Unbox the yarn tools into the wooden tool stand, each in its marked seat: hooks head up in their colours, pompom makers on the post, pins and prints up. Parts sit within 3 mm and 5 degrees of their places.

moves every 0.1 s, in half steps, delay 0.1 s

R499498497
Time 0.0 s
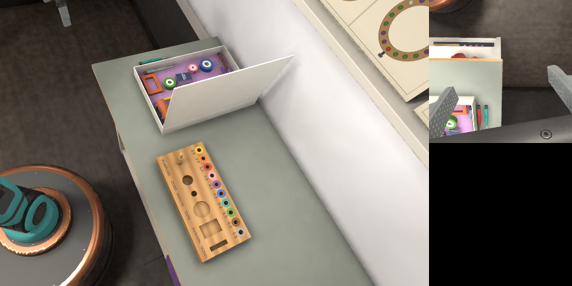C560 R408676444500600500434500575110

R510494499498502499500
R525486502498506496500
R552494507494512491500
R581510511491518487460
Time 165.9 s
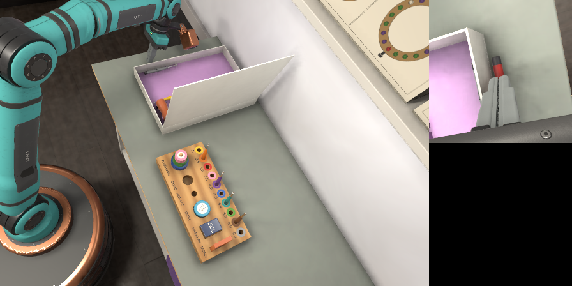C560 R476733459479592467455521587000

R500496496
hold
hold
hold
R501510494
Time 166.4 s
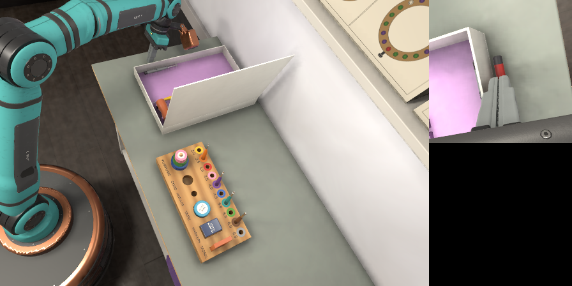C560 R476733458479592467455521587000

R502522489
R502524489
R501518491
R499508497
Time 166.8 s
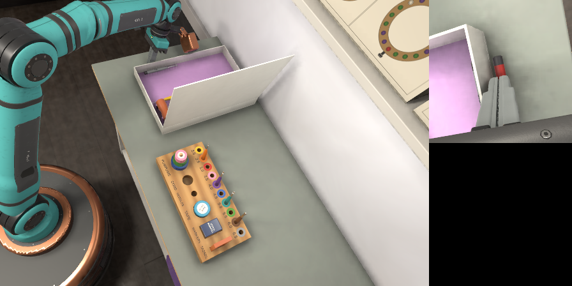C560 R476736457479592467455521587000

R497502501
R495502508
R491504514
R488504519
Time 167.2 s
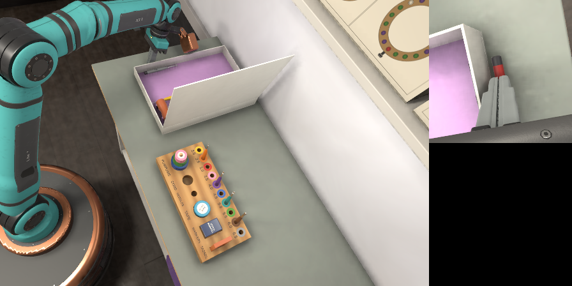C560 R476737458479592467455521587000

R488504519
R490504515
R494502510
R494500506
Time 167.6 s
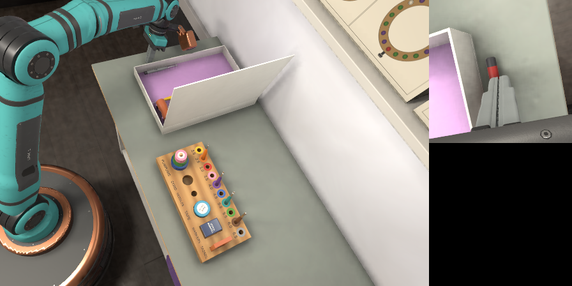C560 R474737461479592467455521587000

R496496502
R497490501
R499484497
R507484485
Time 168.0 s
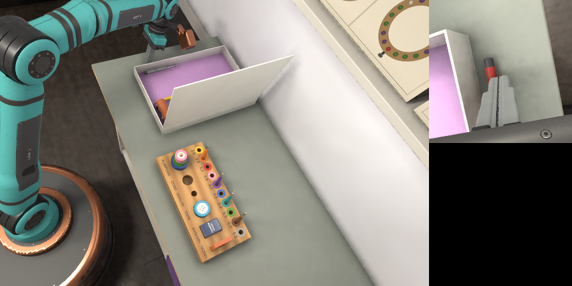C560 R474737462479592467455521587000

R513488472
R513492472
hold
hold
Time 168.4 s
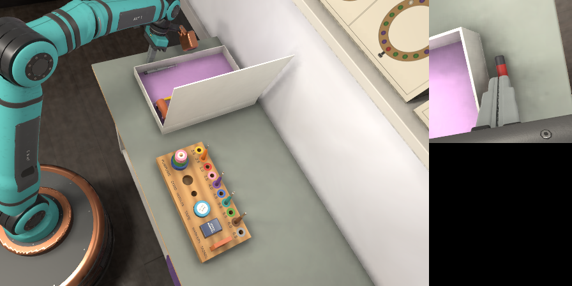C560 R475735459479592467455521587000

hold
R500500496
R501504494
R501506494
R502508497
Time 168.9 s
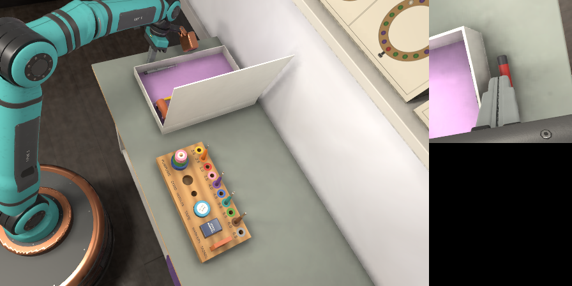C560 R476736458479592467455521587000

R500504500
R497502505
R491504514
R488504523
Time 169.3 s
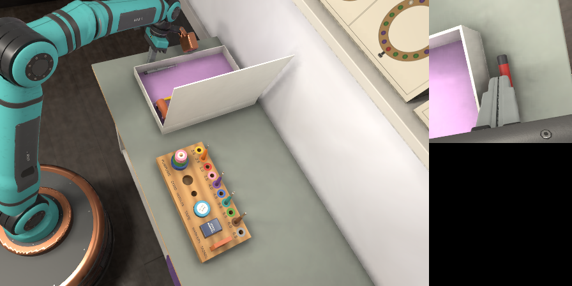C560 R475736459479592467455521587000

R484506530
R484506530
R485506524
R490504515
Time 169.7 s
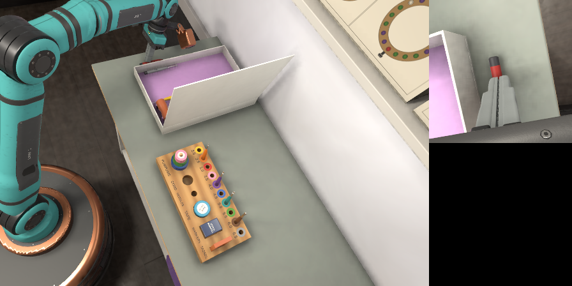C560 R473737464479592467455521587000

R495500508
R496496502
R497490501
R498486499
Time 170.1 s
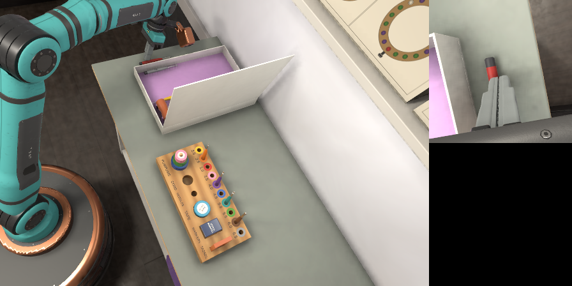C560 R472737465479592467455521587000

R505484489
R509490478
R509494478
hold
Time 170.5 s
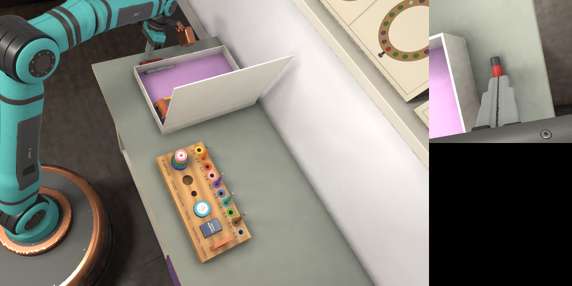C560 R473735464479592467455521587000

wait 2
R500498496
R500502496
R503504495
R502506497
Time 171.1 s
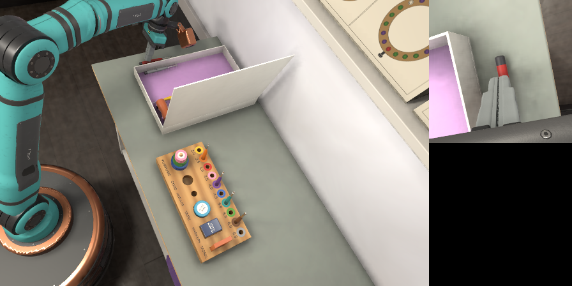C560 R473736463479592467455521587000

R501504498
R497502501
R495502504
R492502509
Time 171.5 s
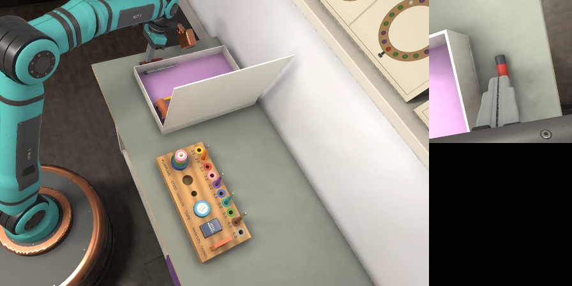C560 R473736462479592467455521587000

R493502512
R491502514
R494502510
R494502506
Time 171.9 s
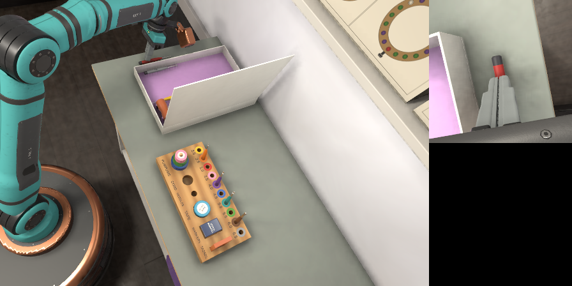C560 R472737465479592467455521587000

R496498502
R497494501
R497488501
R497482501
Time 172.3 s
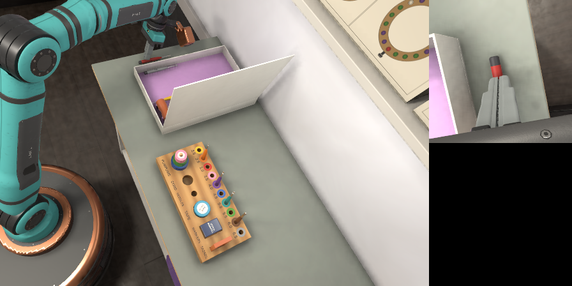C560 R472737466479592467455521587000

R496476502
R496474502
R499478502
hold
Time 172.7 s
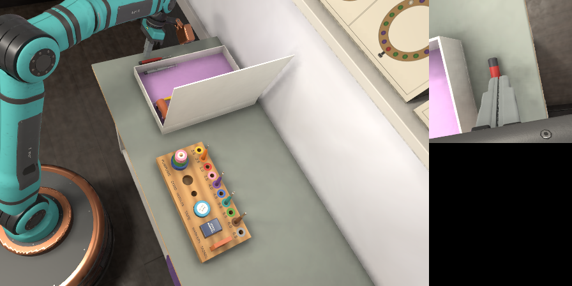C560 R471734466479592467455521587000

hold
hold
hold
R502492497504500500500
R507488497511500502519
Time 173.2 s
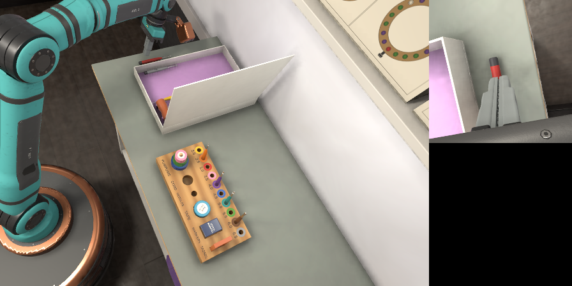C560 R471732467479592467455521587000

R515486495518500502500
R522490495523500500500
R525494494525500502500
R522498495525500502500
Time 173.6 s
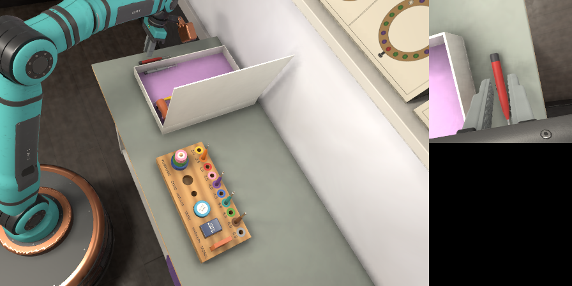C560 R473731466478594474454513588019

R517504496521500501500
R511508497516502501500
hold
hold
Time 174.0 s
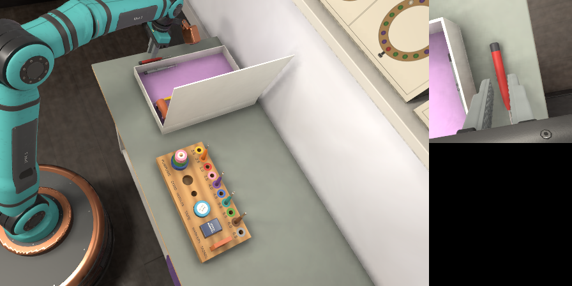C560 R477732466477596486454502589019

hold
hold
R499512497
R499526497500498500500
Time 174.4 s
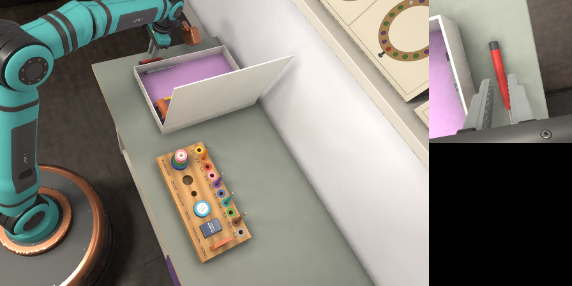C560 R477732466477597488455500589019

R501536498
R501534498
R499524497
R499516497
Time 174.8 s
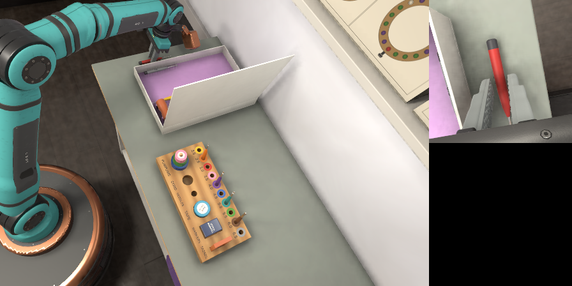C560 R477738466477596488454500589019

hold
hold
hold
R499496497503500499496
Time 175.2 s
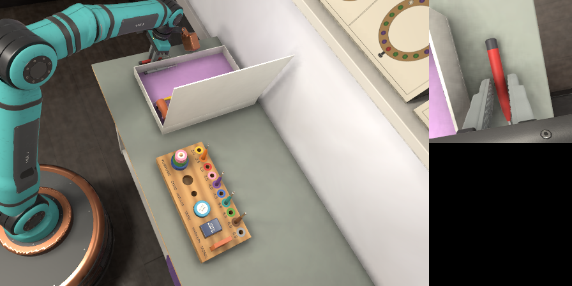C560 R477740466477596488454500589019

hold
R499496497500500500496
R500498500500500500500
R500498500500500500497
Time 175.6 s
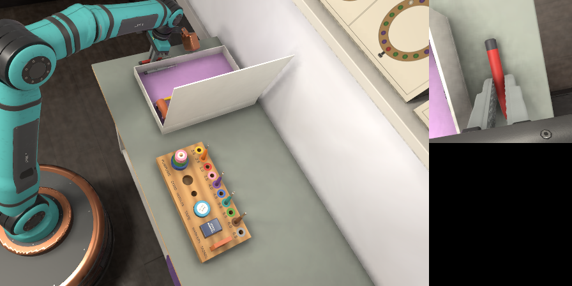C560 R477740466477597488454500589012

hold
R499486497500500500497
R498466496500500500497
R481452486500492500500
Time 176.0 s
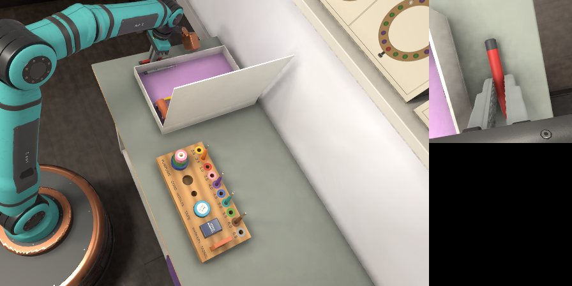C560 R477739466477597488454500589012

R450450466500480500500
R417464448500468500500
R397482435500460500500
R395504434500458500500
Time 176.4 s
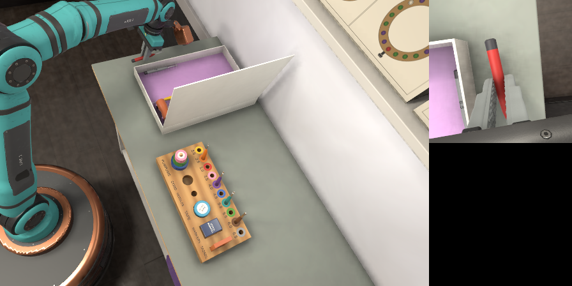C560 R468732461479597485444500583012

R405520440500462500500
R432532455500472500500
R460538473499484502500
R484534488
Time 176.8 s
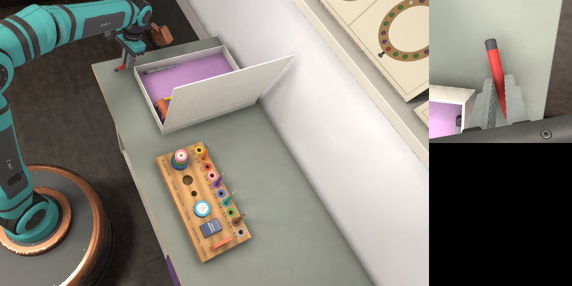C560 R453736451483597481428500569012

R495522497
hold
hold
hold
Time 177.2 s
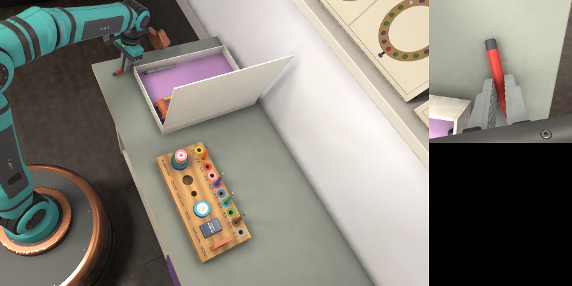C560 R452740451482596481427500568012

R499498497501500498508
hold
hold
hold
R501496498499500502500
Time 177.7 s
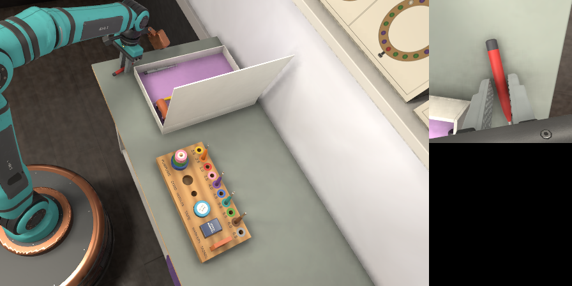C560 R452740451483597481427500568020

R498494496491498511500
R496492495480498521500
R496494495471498527500
R498494496470500529500
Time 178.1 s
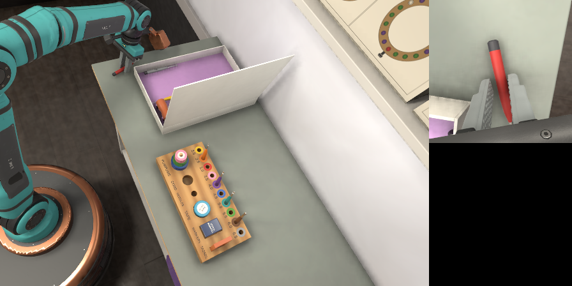C560 R452739450478595476426500567020

R499496494477500521500
R499496497
hold
hold
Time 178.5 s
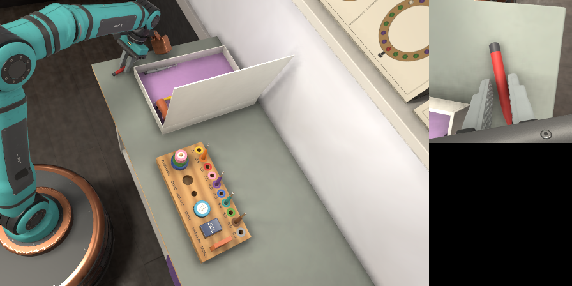C560 R452739450467587464426500567020

hold
R501498498500500500496
hold
R499498497500500500496
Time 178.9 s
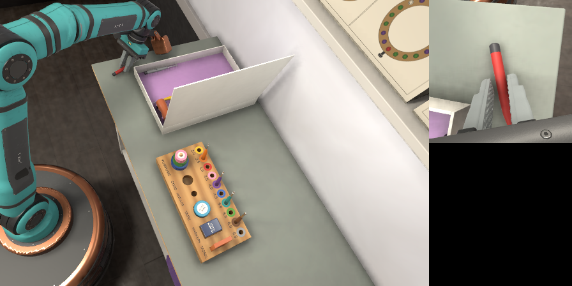C560 R452739450466587463426500567016

hold
R499498497500500500497
hold
R499494497500500500497
R499476497501500498497
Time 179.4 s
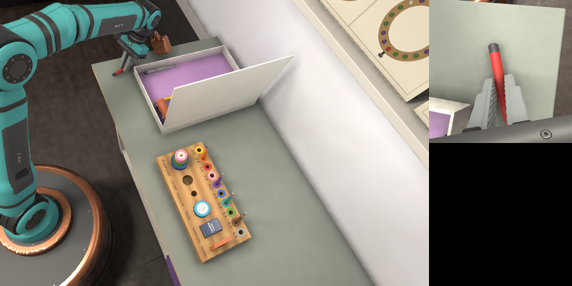C560 R452739450466587463426500567012

R500454496504500498497
R501426484513500491500
R502410466522498483500
R503402443531498477500
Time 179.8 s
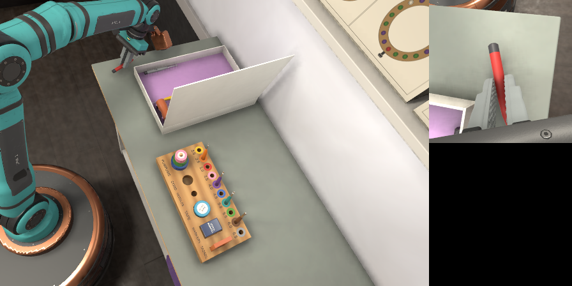C560 R452731449469589466426500567012

R506406426534498472500
R510414412538498470500
R514422403539496468500
R518430396539496468500
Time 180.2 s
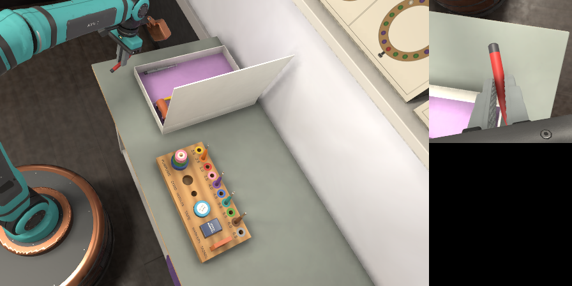C560 R453716437484598485425498566012

R524434394537496467500
R528440392537498467500
R533444391537498467500
R537448389537498467500
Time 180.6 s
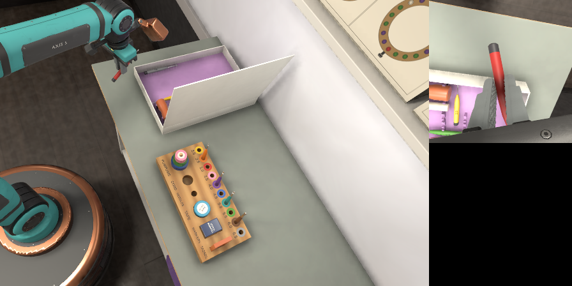C560 R458705419502600508423497564012

R542450387537498467500
R547454388537498467500
R554458388536498466500
R558464392535498467500
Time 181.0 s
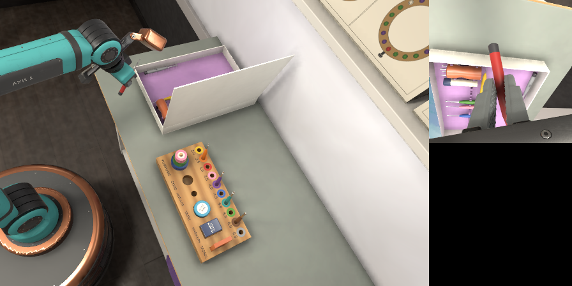C560 R465697401520593530422497562012

R559468398532498468500
R562474404530498471500
R567478408529498473500
R571482410529498473500
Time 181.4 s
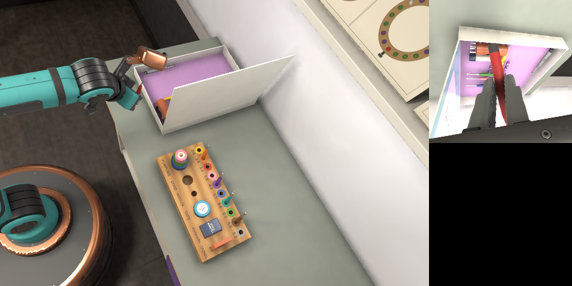C560 R475692384534581548420498560012

R579488412529500473500
R582492414528500475500
R593498416527500477500
R604506417527500477500
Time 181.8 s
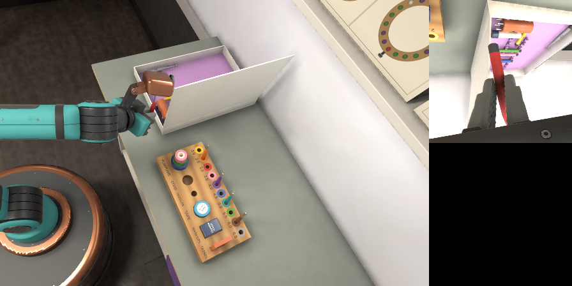C560 R488690370544566561419500559012

R617516420523500479500
R622526426518500483500
R623540436511500490500
R623550447508500495500
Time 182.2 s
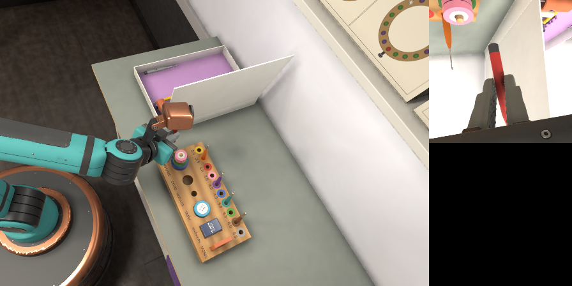C560 R508694357550553569419501559012

R619564461
R611574473503500499500
R593580483
R574582492
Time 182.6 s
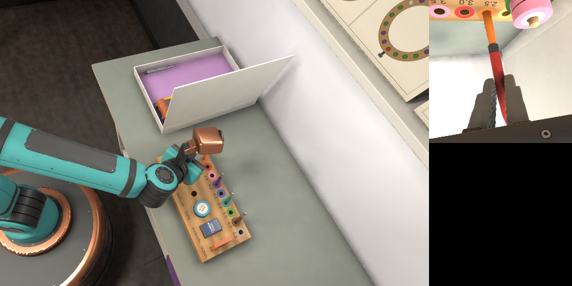C560 R528705351551550570419500558012

R546572498500500500500
R523558500
R506538501
hold
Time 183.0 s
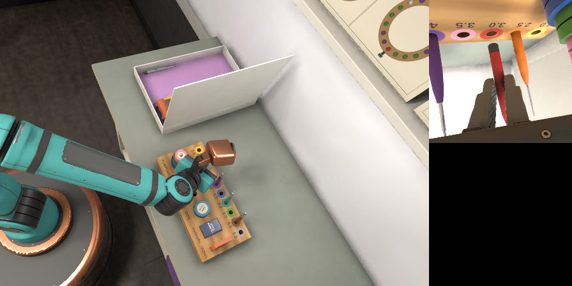C560 R536717350550550570419500558012

hold
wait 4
R496496502
hold
hold
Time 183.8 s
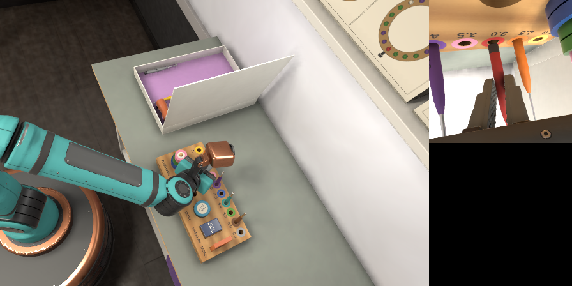C560 R536718350551550570419500558012

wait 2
R497498501
R496500500
R496502500501500498500
R497506498
R498510499
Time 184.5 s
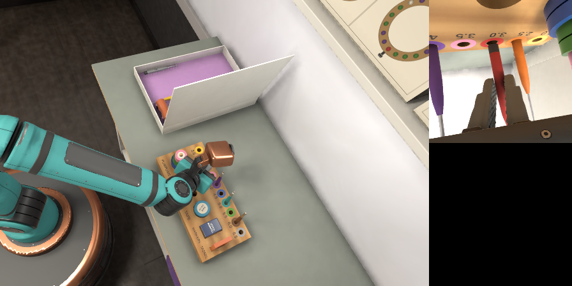C560 R536719350551550570419500558012

R498512499
R497510501
R497510501
R497510501
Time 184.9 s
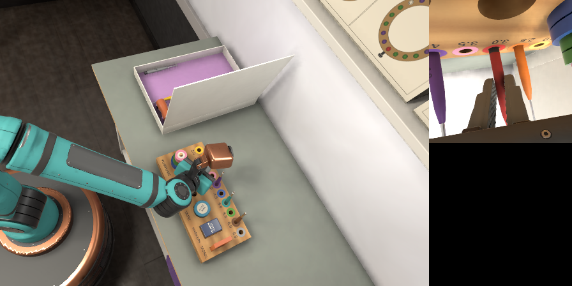C560 R536721350551550570419500558012

R497510501
R497510501
R497510501
R497510501
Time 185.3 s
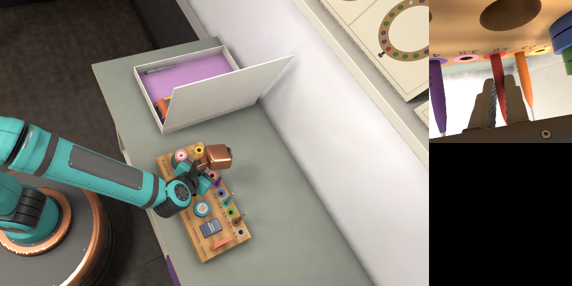C560 R536723350551550570419500558012

R498510499
R498510499
R498510499
R497508501
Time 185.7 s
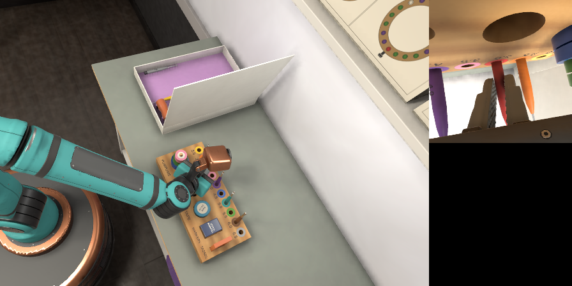C560 R536725350551550570419500558012

hold
hold
R497500501500500500508
hold
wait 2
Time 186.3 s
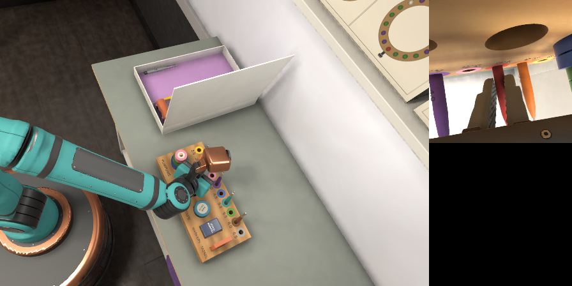C560 R536726350551549570419500559012

hold
hold
hold
R489490491
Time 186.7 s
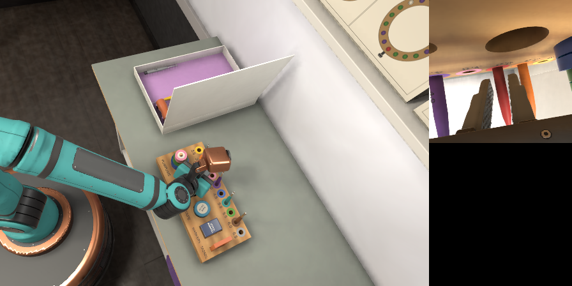C560 R536727350551549570419500559020

R480480476
R463468458500504507500
R447458445500512519500
R432456446499520528500
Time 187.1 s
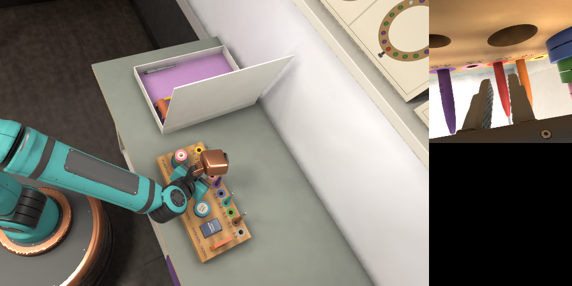C560 R532724346551550570420498559020

R425460453499528532500
R424466467500532533500
R426472479500534533500
R428476490500534533500
